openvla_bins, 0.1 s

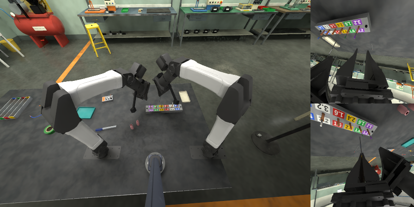R 30 -52 647, -41 31 86, -74 43 -51, 1. L -70 -29 669, 33 19 93, -90 -24 37, 26. Head 0 52. Camera 638, 0 -62 -79

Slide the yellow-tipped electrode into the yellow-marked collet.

131 132 131 133 133 124 0 124 131 126 128 117 126 89 128 128
